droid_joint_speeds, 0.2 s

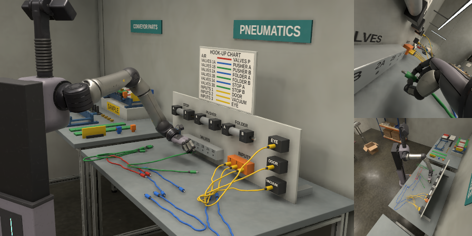R joints 106 7 -14 79 110 58 -10, 480 -452 903, 13 -52 -84, -48 -78 40, 3, tips 15 27 90, 15 48 92, 6 38 52, -8 37 46. Torso joints 825. Base. Camera -1099 -1292 1488, 84 49 -23, 51 -86 1

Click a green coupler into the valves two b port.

[-0.03, 0.04, 0.01, -0.10, -0.01, 0.00, -0.11, 1.00, 0.000, 0.000, 0.000, 0.000, 0.000, 0.000, 0.000, 0.000, 0.000, 0.000, 0.000, 0.000, 0.000, 0.000, 0.000, 0.00]
